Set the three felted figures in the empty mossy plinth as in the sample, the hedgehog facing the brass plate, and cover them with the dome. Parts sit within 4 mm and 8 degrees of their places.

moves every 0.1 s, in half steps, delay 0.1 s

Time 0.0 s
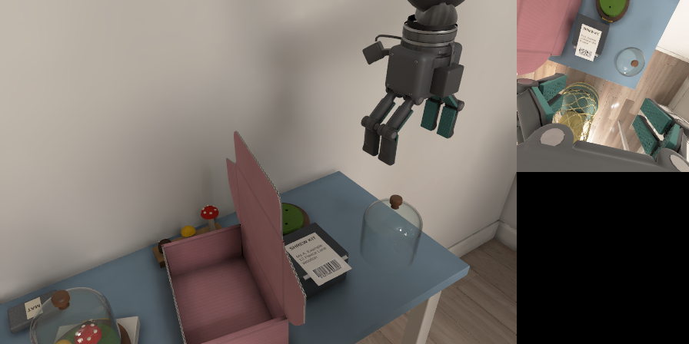C534 R547576382500600500585500553112e657478355

hold
R500494500
R500482500e500482500
R498466498e500464502
R498454498e500454500
R500446500e501454496
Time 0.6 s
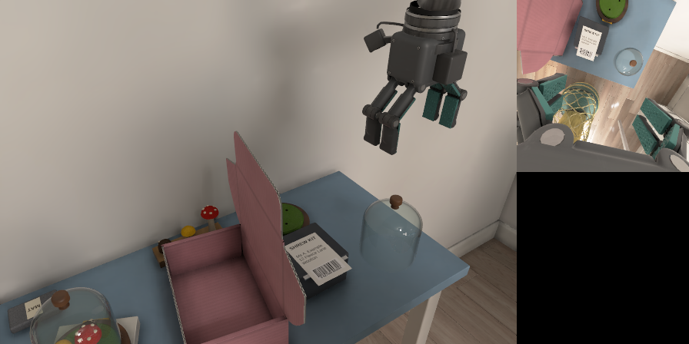C534 R547569382500600500585500553112e657472355

R500450500e501456496
R500458500e500458500
R500460500e500458500
R498464500e500460502
R498476498e497468505
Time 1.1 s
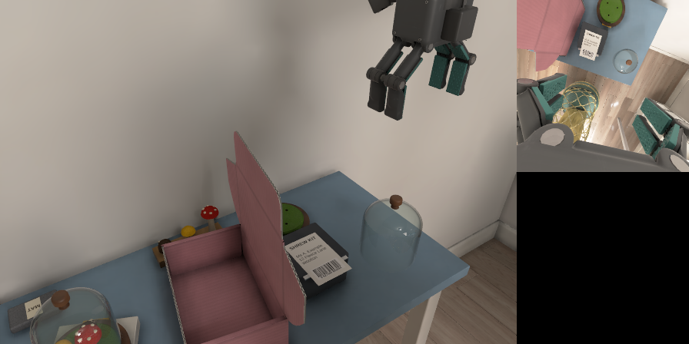C534 R547557382500600500585500553112e658462354

hold
hold
hold
R500498500
hold
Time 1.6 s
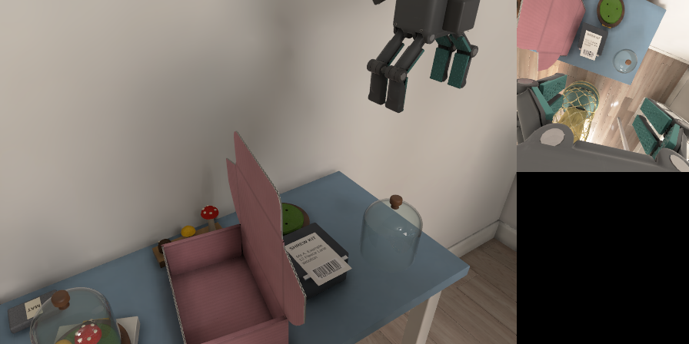C534 R547556382500600500585500553112e657458355

B503500503
B512500513
B526501528
R491504504 B539501542
B549502551
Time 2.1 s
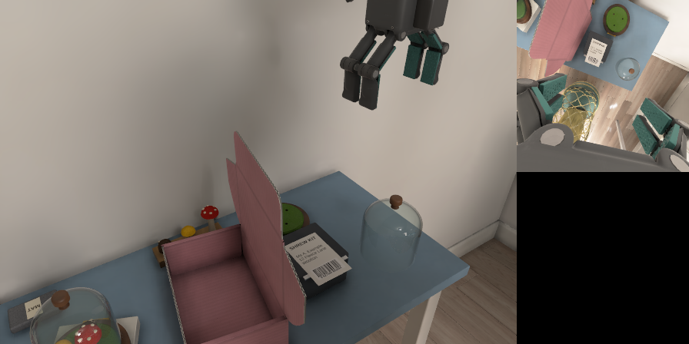C534 R530555386499600501580500560112e641458368

R494502501 B555503558
R497498497 B556503560
B552503555
B545502548
B535501535
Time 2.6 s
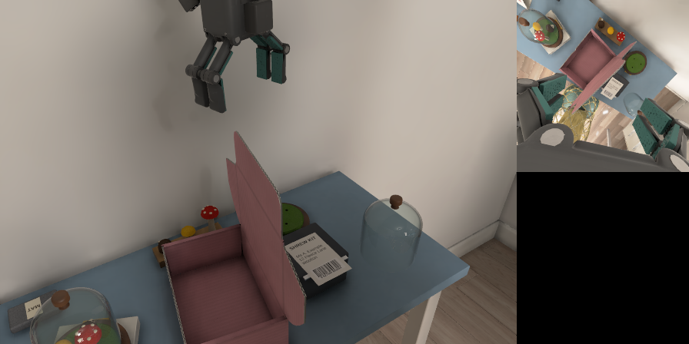C534 R479556391500600500566500575112e593458395

B521501521
R509496498
hold
hold
hold
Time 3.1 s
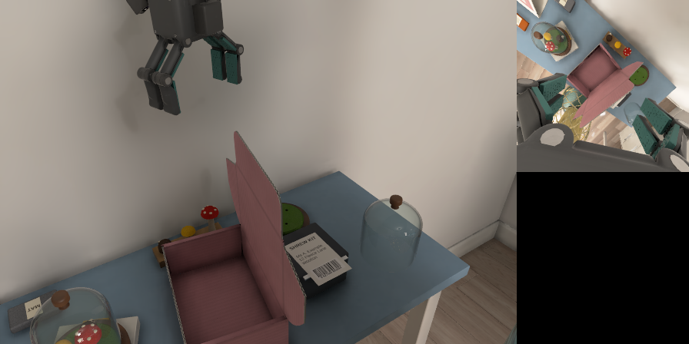C534 R472555390500600500563500578112e584458399

hold
hold
hold
R493516511502510500460 B500500500
R482536527502522502460
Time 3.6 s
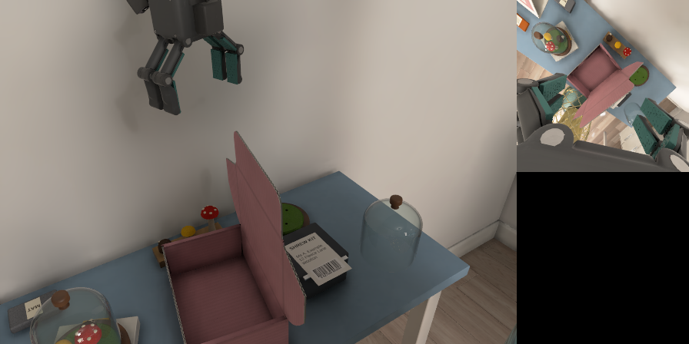C534 R471556390500600501564500577112e584458399

R470552540503536503460
R466562550505550503460e447500490
R466564550507560506479e440498484
R467564548509564506500e434492475
R471560545509566504500e427490467
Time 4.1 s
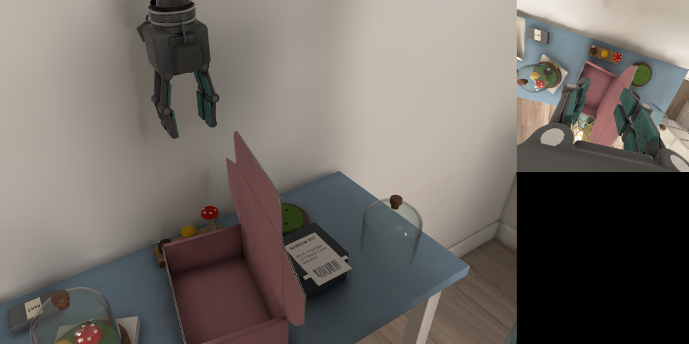C534 R462573404498600506593500538053e568458396

R476558542510566502500e422492462
R481560537510566502500e419496459
R484560535510566500500e415500458
R487562532511566498500e411506459
R489562530511566498500
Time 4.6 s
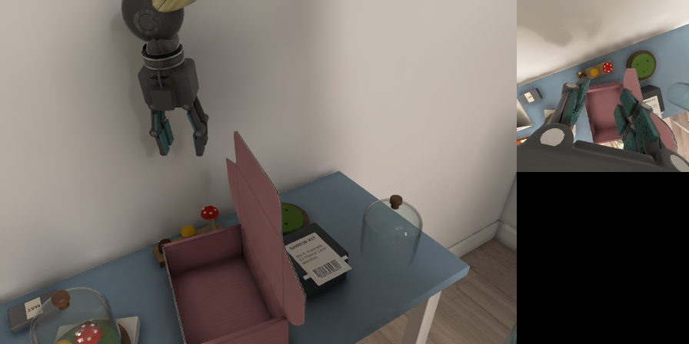C534 R457590414504599514597499476053e546458386

R493568529509566498500
R496570528509564498500
R501576525507564495500e417542479
R505580522507564495500e423550489
R510588519505560495500e427556496
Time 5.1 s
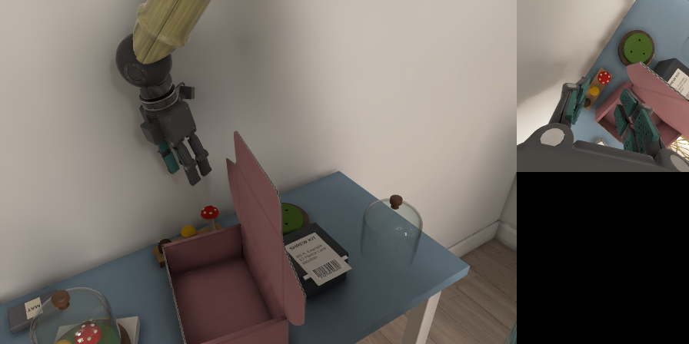C534 R456609421516598514569499428053e526465380

R515588516505552495500e434558501
R514572511503536495500e454548506
R511548507502520498500e474534506
R507524504502508500500
hold
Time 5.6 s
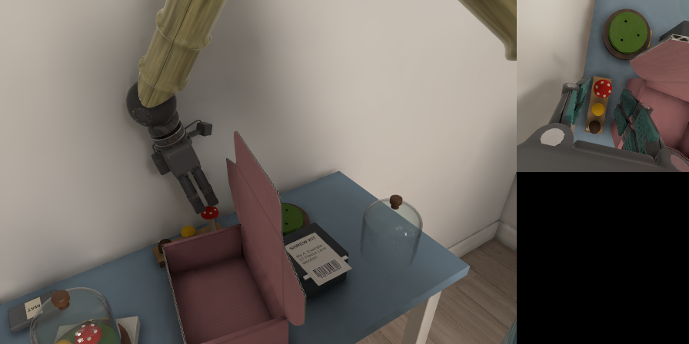C534 R459628425524597510539500408053e512478381

R500498498500500500500
hold
R500502500
R502516498
R506532499
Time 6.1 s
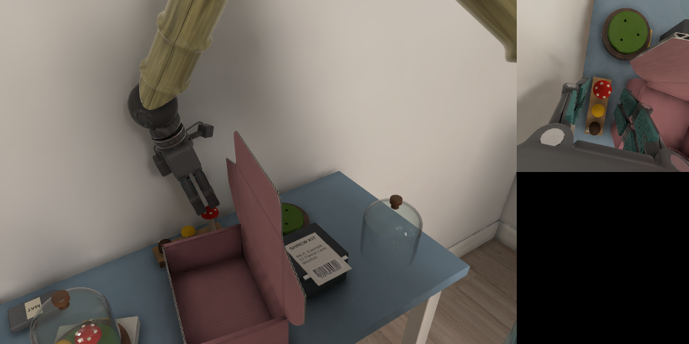C534 R459629424524597510539500408053e511480381

R510542502
R509544504
R509534504
R506522501e496512509
R502508498e500506508
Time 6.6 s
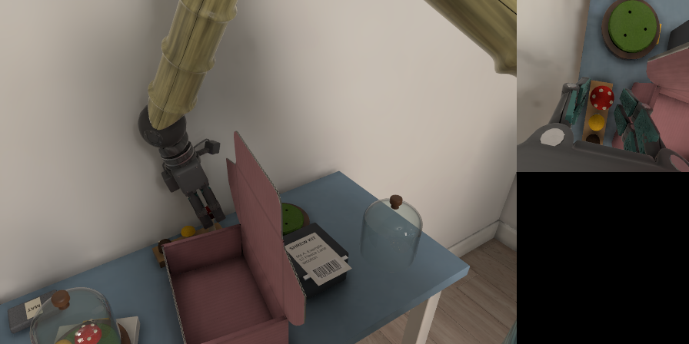C534 R462638425524597510539500408053e507485383

hold
R500500500
R500500500500500500481
hold
hold
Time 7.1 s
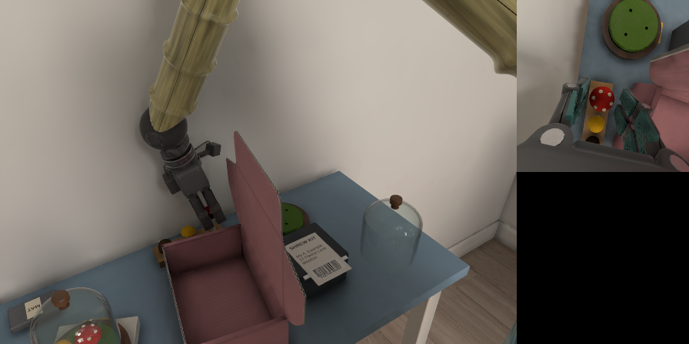C534 R462639425524597510539500408039e508486384

hold
hold
hold
R500488500
R500476500
R498466498500496500500
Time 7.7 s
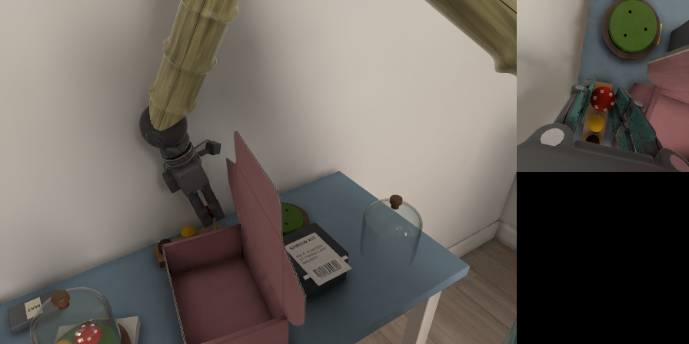C534 R462637425524597510539500408037e508484383

R498458498500492500500
R494434499500478500500e531458491
R488412497500462500500e546444488
R485394495500448498500e555436486
R485390495498438498500
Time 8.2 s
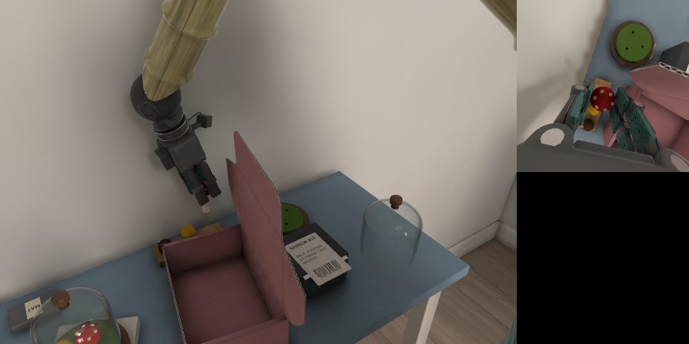C534 R460617425520597517563500422037e518471380

R494392501498434498500
R507400506498432498500e587444505
R522408513500432500500e602450519
R536418522500434500500e614458530
R550430532500432498500e622470540
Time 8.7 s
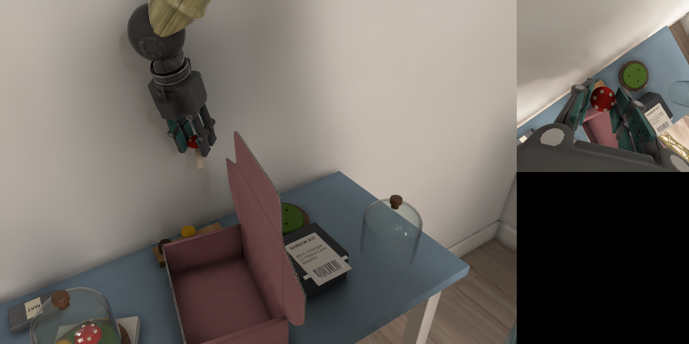C534 R463590427507596526597499475037e544456382

R559446538500432498500e631484548
R571480539500432498500e628502558
R580518537500434498500
R576560525500436500500
R568590509500440498500e568542563
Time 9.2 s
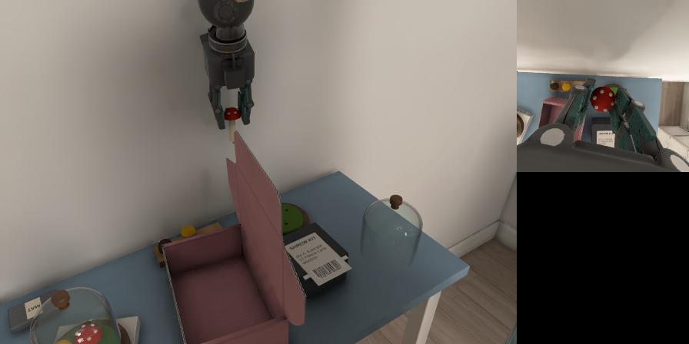C534 R482589437491596526592498539037e577458398

R556606496500454498500e531542552
R547610490500470500500e494534534
R536608486500486500500e457526519
R526600485e434522510
R515580489
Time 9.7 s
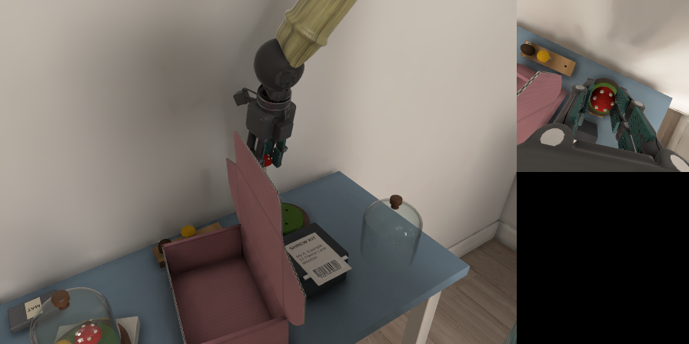C534 R494619435485596523580498560037e573467407

R507554495
R502526498
hold
hold
hold
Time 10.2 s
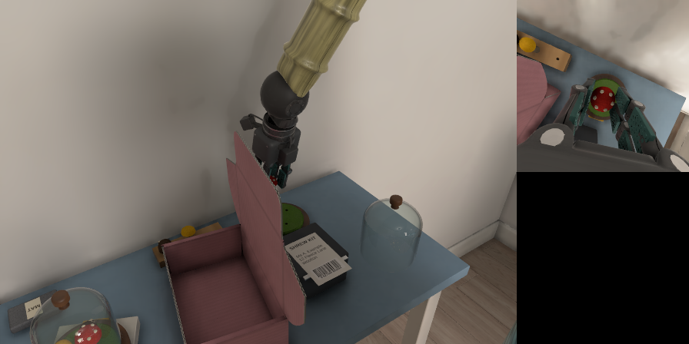C534 R495626434485596523580498560037e565469407

hold
hold
hold
R498498500
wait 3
R500516500
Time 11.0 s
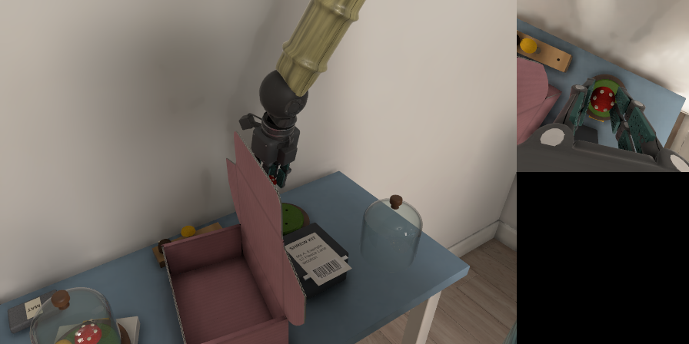C534 R495626434485596523580498560037e565469407

R500534502e474518508
R497538503
R500532502
R500522498
R500518498
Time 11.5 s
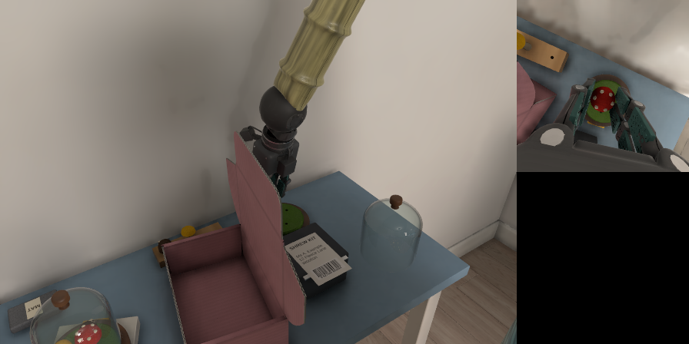C534 R495635435485596523580498560037e558473408

R500514500
R500514500
R500508498
R500502498
hold
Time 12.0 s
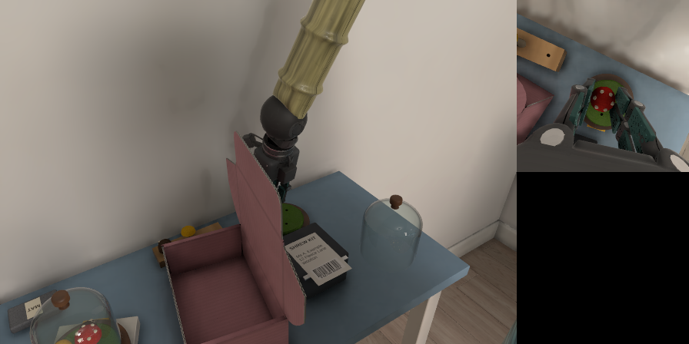C534 R495638435485596523580498560037e556475409

hold
R500500500500500500513
hold
hold
hold
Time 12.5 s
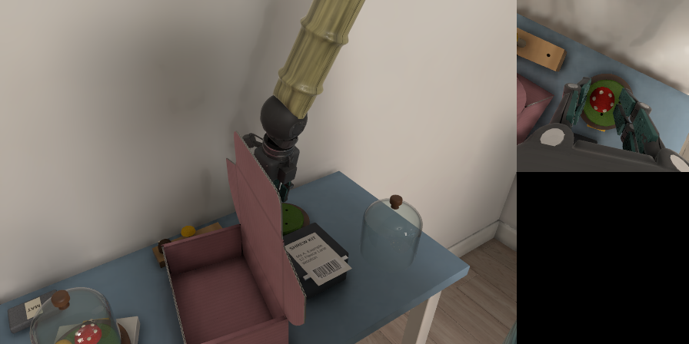C534 R495638435485596523580498560050e556475409

hold
hold
hold
R500476498
R498450500e537472490
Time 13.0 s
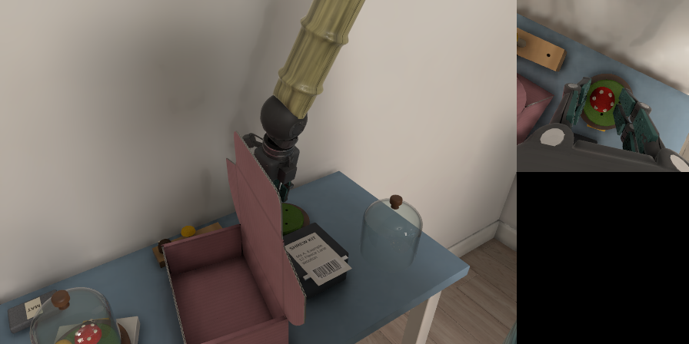C534 R495636435485596523580498560050e557474408

R498420502e568462491
R495400505e589460489
R488386508e597464489
R482382506500502500494e589470487
R469382501498512500500e560470481
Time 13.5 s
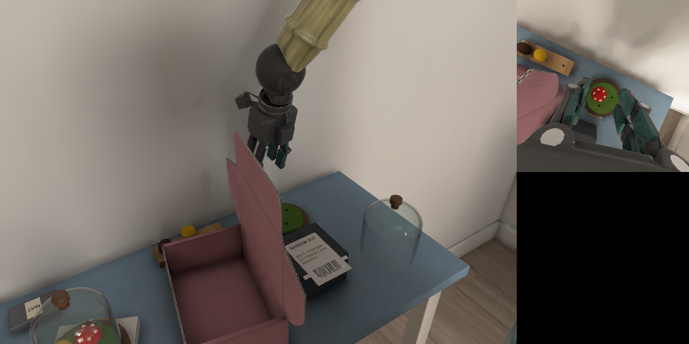C534 R493612436485596523580498560050e574465405

R456390494495526497500e520472474
R434408483493542496500e467472464
R412432470491554496500e421476458
R401470459491562496500e388490460
R400506453488566497500
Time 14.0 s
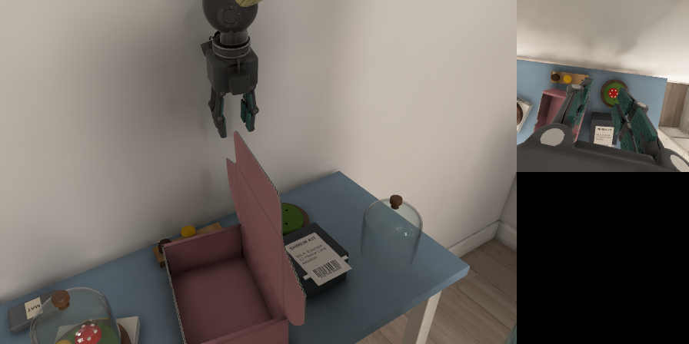C534 R474587430497598520597498522044e567457395

R410536455488566499500
R423556458489566502500e386528480
R439576464489566504500e400538490
R451592472490566506500e413546497
R465606484490566508500
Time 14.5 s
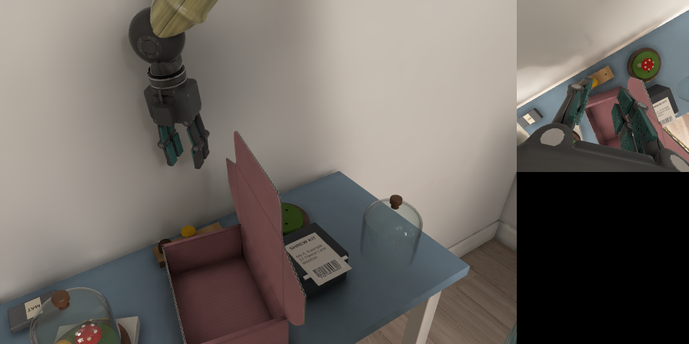C534 R454604419505600508592499460044e537466390

R477614491492562508500
R488614499494554509500e443560516
R495606503494544507500e456558523
R501582504497528505500e467546517
R503556503499514504500e479530510
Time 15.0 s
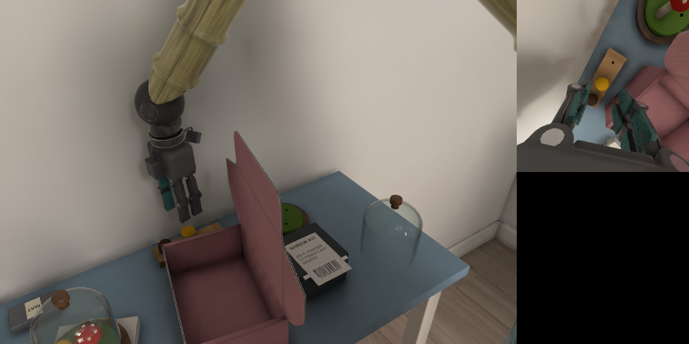C534 R450632419501600500565499424044e521482394

R502528498e491516504
Re498504502
R502500500
hold
hold
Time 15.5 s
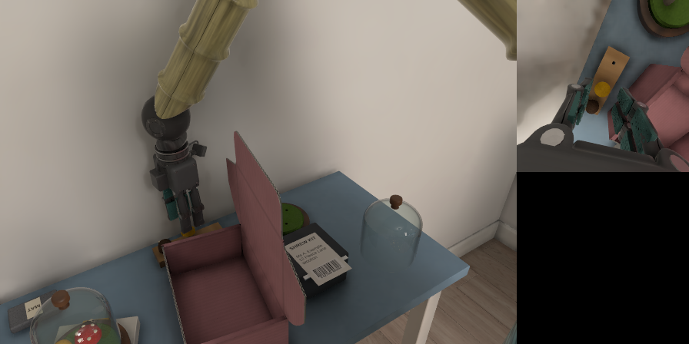C534 R450636419500600500563500422044e520484394

hold
R500522500
R500544502
R500548502
R500534500
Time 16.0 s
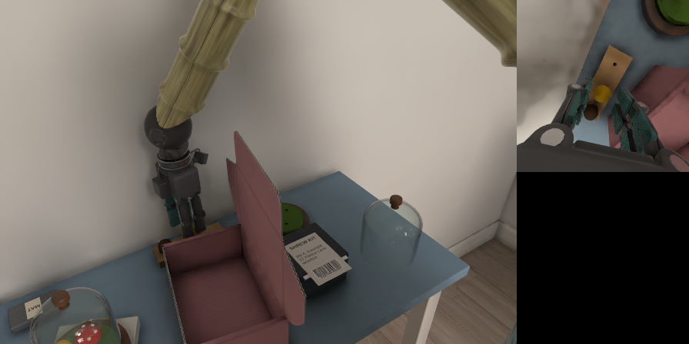C534 R450644419500600499563499422044e516489396

R500514498
hold
R500500500
R500502502500500500482
R500500500
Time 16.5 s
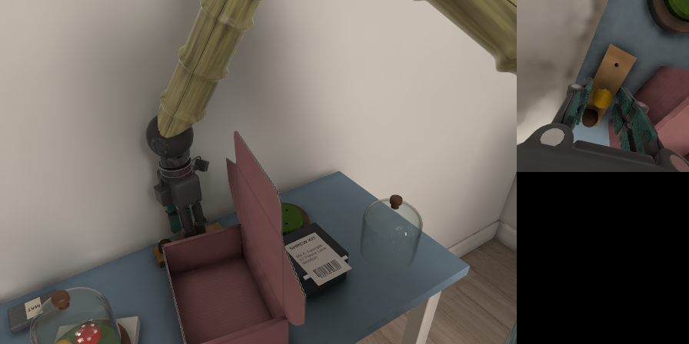C534 R450646419500600500563500422038e515490396

hold
hold
hold
hold
R500486500e510490500
R500466500e517478498
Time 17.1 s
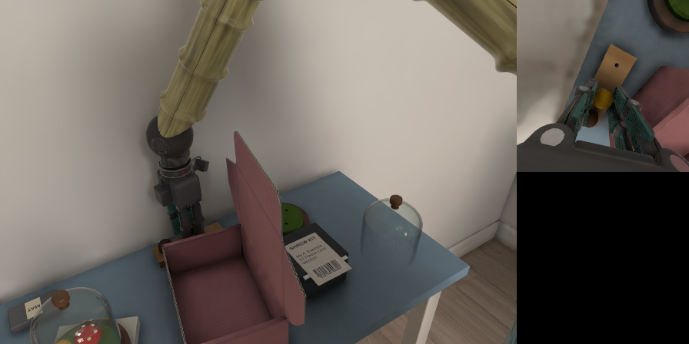C534 R450645419500600500563500422029e516489396

R500442498500502500500e526462492
R502420498e534448487
R505400497500502500500e545436482
R509388496500502500500e554430477
R516384500500504498500e561432477
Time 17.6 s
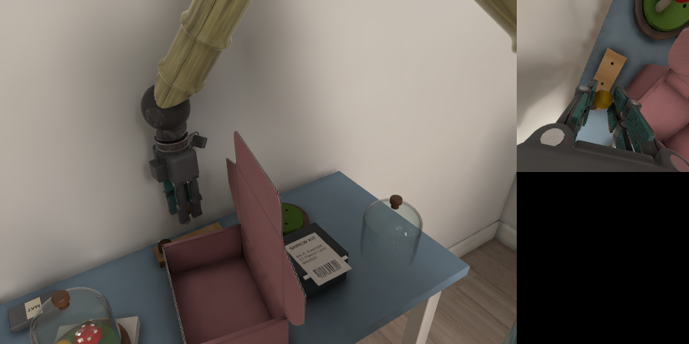C534 R451628419499600500562500422029e524478393

R523384505500504498500e566434480
R531388515498506500500
R543396526498506500500
R558408536498504498500e581454496
R570424545500504498500e584464502
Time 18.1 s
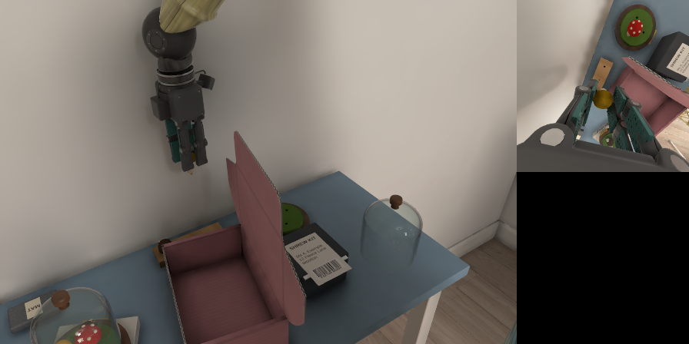C534 R459597422499600500559500419029e542460387

R585458552500506498500e579478512
R592496554500506500500
R587540548500506500500
R577572540500504498500e521520535
R565592529500504498500e503530540
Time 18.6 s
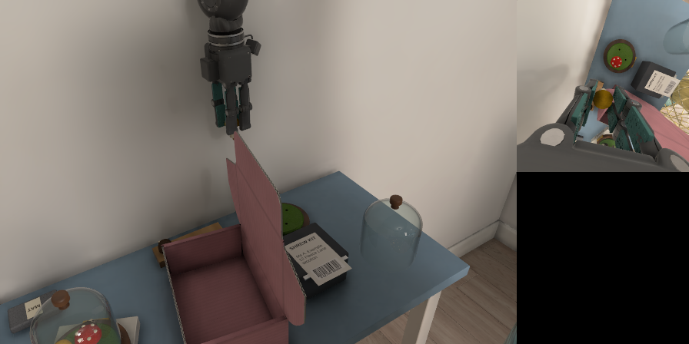C534 R483593436499600500554500416029e563457394

R561598522500504498500e496534538
R562598516502504500500e492536535
R561598512502504500500e490536535
R554596506e484540533
R545590502e481540531
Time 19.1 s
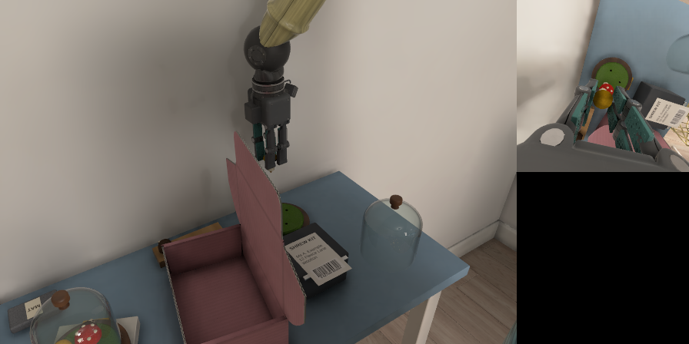C534 R500620441500600500551500414029e561468404

R529570498
R511548496
R503524497
hold
R500498500
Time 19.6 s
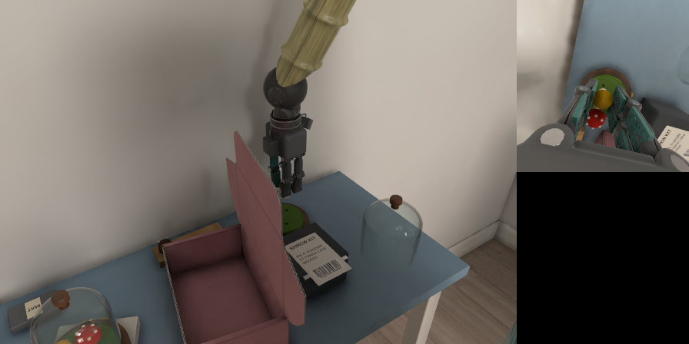C534 R505634441500600500551500414029e557473408

hold
R500502500
R500520498
R501538496
R501538496
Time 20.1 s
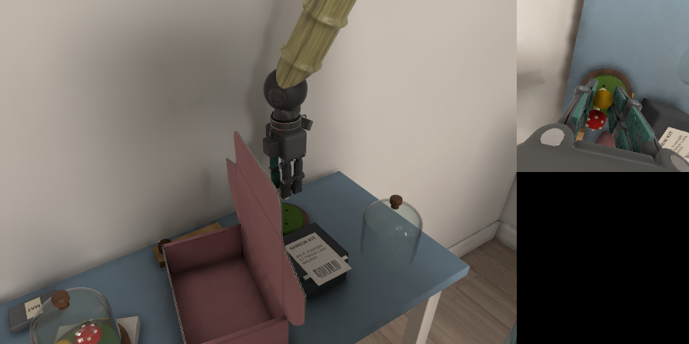C534 R505637441500600500551500414029e554476409

R500526500
R500520498
R500516498e496514509
R500510500
R500504500
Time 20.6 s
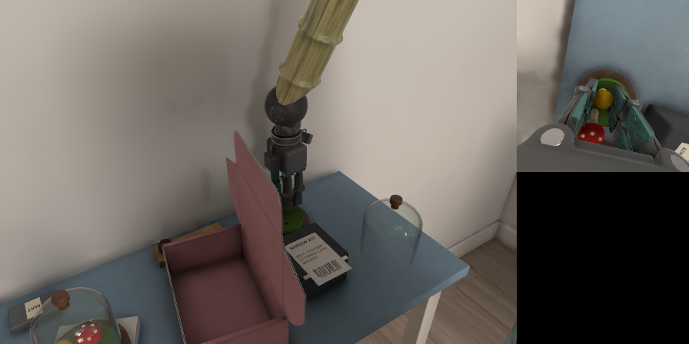C534 R505644441500600500551500414029e552479411

hold
hold
hold
R500500500500500500513
hold
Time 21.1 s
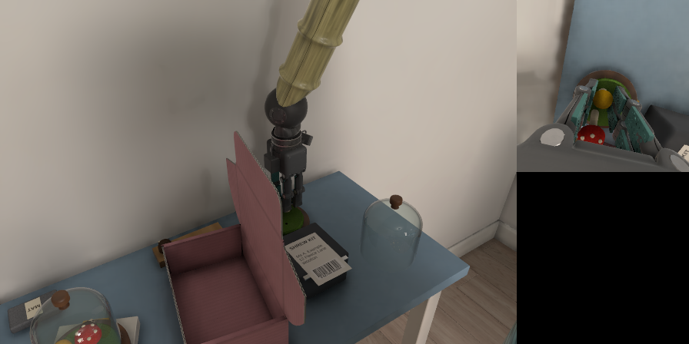C534 R505644441500600500551500414029e552480411

hold
hold
hold
hold
hold
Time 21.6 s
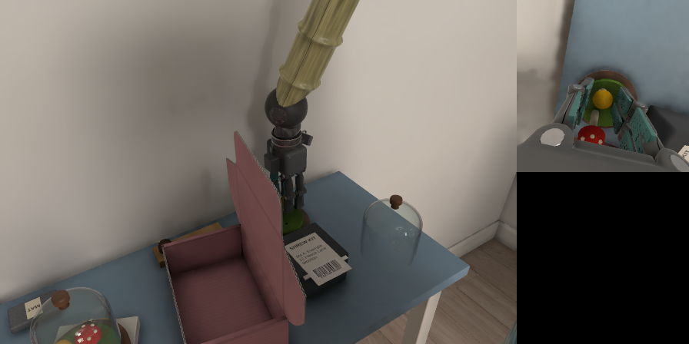C534 R505644441500600500551500414042e552480411

hold
R500476498
R498448500
R496418501500494500500e544452477
R491398502500486498500e559446474
R482386506500474498500e563446473
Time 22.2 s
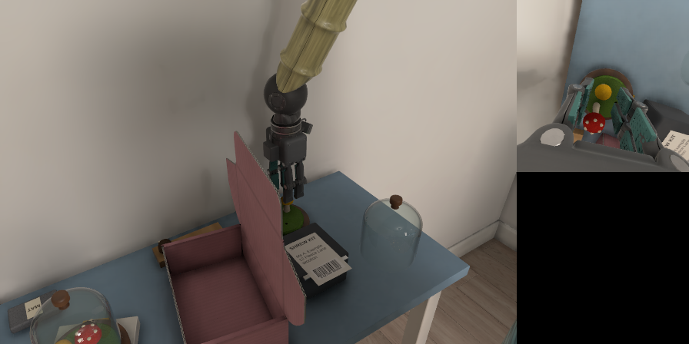C534 R505631441500600500554500416042e560470406

R472382504500462498504e561454475
R460384497501452496500e552462477
R447392488503446497500e539472480
R430404476503440497500e520482484
R416418465502438498500e501490488
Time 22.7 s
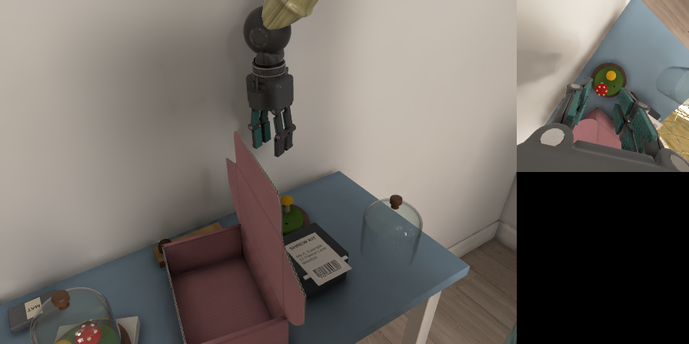C534 R497603441501600502580500440046e572461401

R406440454504434499500e481498494
R399462446504432499500e463508500
R396490444504432499500e447520507
R396516444504432501500e438530513
R403546449503432503500e432544521
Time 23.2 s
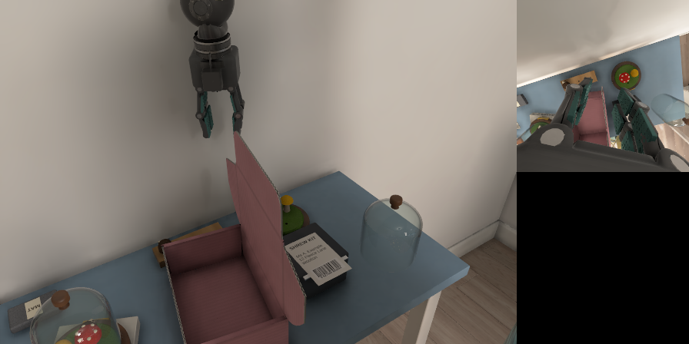C534 R468589427500600508600499505046e561463400

R412570453503434503500e428554527
R422588462502436502500
R431600468502438502500
R440608474503444505500e434576528
R446608477503448505500e440580529
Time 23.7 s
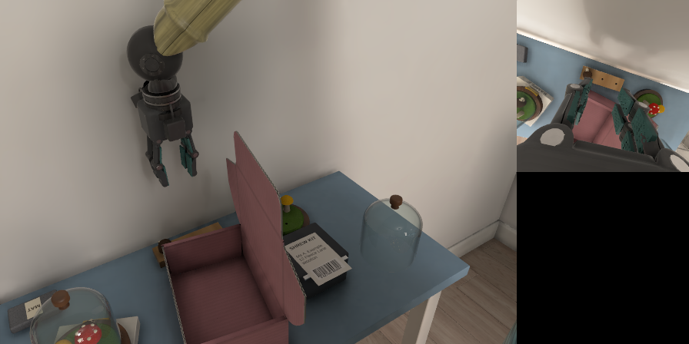C534 R448608417495600509582499557046e545477406

R456608484501456504500
R465604490501466504500
R481584494501478504500
R493558496500490502500e479538510
R500530498e492522508
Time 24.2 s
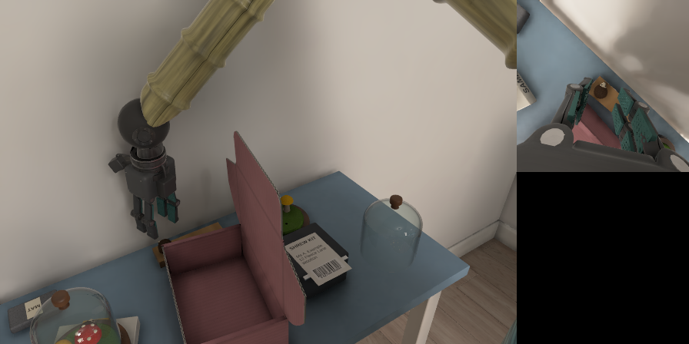C534 R437636414490599507555500583046e529497412

hold
hold
hold
hold
hold
